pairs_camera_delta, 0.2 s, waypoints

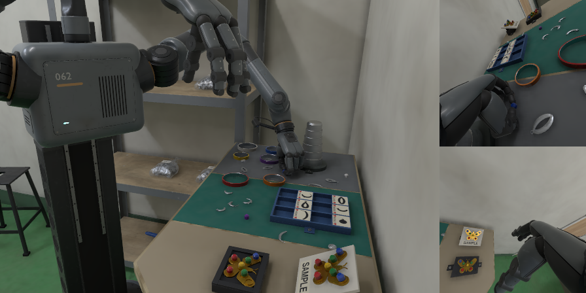R -13 -98 485, -1 94 33, 63 26 -73, 96, tips 17 -13 122, 29 106 123, 6 107 125, -18 107 121. L 218 89 1085, -1 94 33, -33 -32 89, 0, tips 17 -34 107, 25 -56 108, 6 -44 71, -13 -41 63. Base. Camera 440, 1 -94 -33

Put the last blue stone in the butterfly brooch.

R: position x=+1 y=+0 z=+0 | L: position x=-1 y=-9 z=-7 grip=+1 thumb thumb_x=+1 thumb_y=-4 thumb_z=-1 index index_x=+0 index_y=+4 index_z=-2 middle middle_x=+0 middle_y=+0 middle_z=-3 ring ring_x=+0 ring_y=+0 ring_z=-3 | base forward=+0 left=+0 turn_left=+0.0
